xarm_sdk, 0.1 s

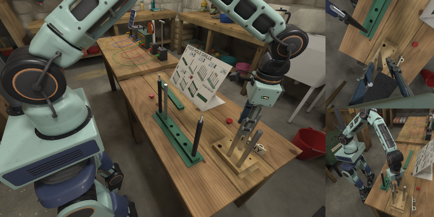R 553 -240 227, 0 0 -100, 74 67 0, 45. Base. Camera 124 -415 621, 37 66 -65, 86 -50 -1
arm.set_servo_cartesian([553.3, -240.2, 227.0, -179.9, -0.2, 131.9])
arm.set_gripper_position(278)
base.move(0.0, 0.0, 0.0)

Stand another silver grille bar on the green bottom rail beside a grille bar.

arm.set_servo_cartesian([553.5, -240.2, 227.8, -179.9, -0.2, 132.0])
arm.set_gripper_position(32)
base.move(0.0, 0.1, 0.0)
